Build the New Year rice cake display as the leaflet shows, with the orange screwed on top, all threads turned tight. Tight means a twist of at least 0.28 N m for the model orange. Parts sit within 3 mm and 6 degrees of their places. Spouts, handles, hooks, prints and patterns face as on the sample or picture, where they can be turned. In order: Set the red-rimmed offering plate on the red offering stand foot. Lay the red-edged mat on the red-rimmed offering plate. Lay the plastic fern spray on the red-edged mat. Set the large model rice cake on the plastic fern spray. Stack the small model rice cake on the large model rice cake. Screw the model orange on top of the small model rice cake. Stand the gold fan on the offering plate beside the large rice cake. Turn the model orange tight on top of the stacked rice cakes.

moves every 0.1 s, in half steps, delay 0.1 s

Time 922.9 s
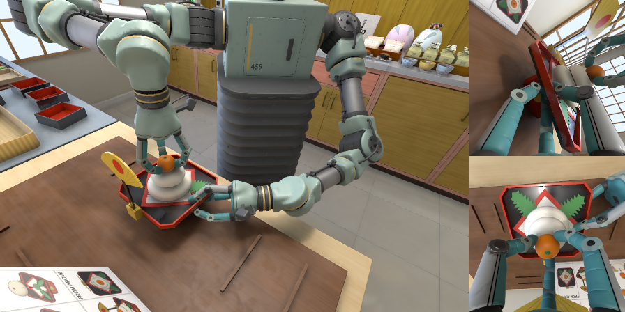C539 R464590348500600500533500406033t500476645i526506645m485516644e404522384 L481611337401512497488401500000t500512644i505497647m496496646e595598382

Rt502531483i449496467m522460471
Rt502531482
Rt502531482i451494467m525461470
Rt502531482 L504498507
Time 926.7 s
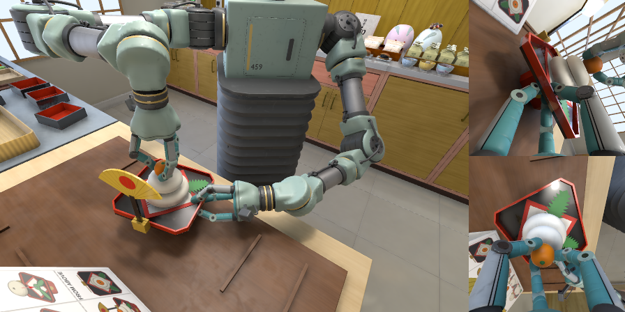C539 R463590347499600498596502529037t500483642i496522639m461495644e403531384 L482611337401512497488401500000t500511644i504496647m495496646e596598382

R510502508503538498500t497523486
R509502506503540498500t497524485
R507502507503542498500t497526484i495456478
R506502506502542499500t497528483i494458478m563508465
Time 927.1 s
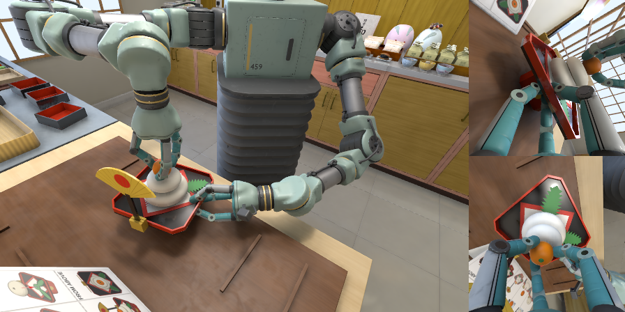C539 R463590347499600498600501506035t500478644i502517641m462496644e403529384 L481611337401512497488401500000t500512644i504496647m495496646e596598382

R506502506502544499500t497529483
R506502506502542499500t497530482
R507502507502540499500t497530483m560505465
R505502508502536499500t497530482m559503465
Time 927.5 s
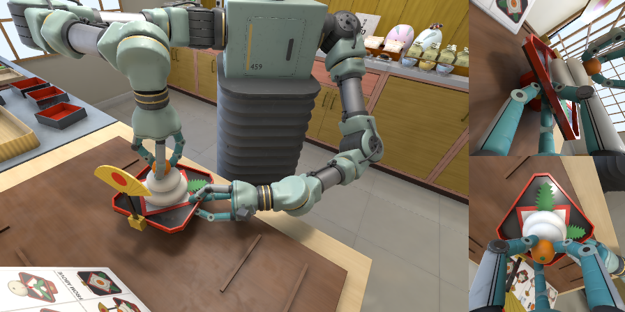C539 R463590347499600498598500481033t500476644i510514642m467502645e404528384 L481611337401512497488401500000t500512644i504496647m495496646e596598382

R505504508502530499500t497531482i484463476
Rt497531482m556499466
Rt497531482i479466476
R506506510t497530482i471473474
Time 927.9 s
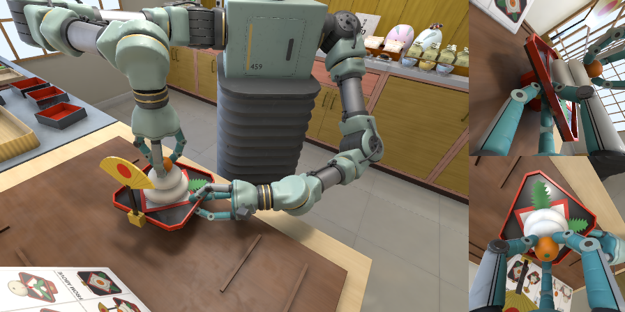C539 R463589347499600498594500465033t500478644i526500644m483518644e404527384 L481611338401512498488401500000t500512644i505497647m495496646e596598382

Rt497524486i465494481m534476471
Rt497515492i478509492m527466472
R507502507502498499500t497515492m526464472
Rt497516491i477510490m526463472
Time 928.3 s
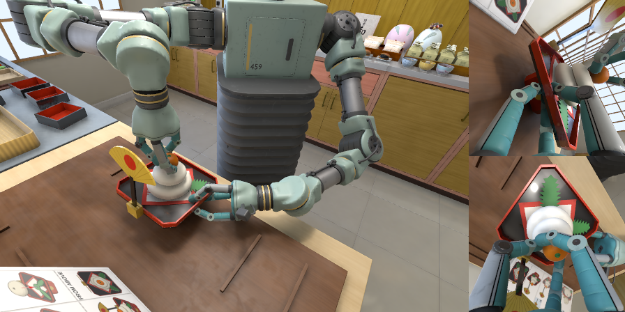C539 R463590347499600499594500465026t500487640i511483634m494529641e404527384 L481611338401512498488401500000t500512644i505496647m496496646e595598382

R507502507502502499500t498516491m525462472
R506502506502512499500t498516491i476511489m524461472
R506502506502522499500t498516492m523459473
R506502506502530499500t498516491i476512489m521458473
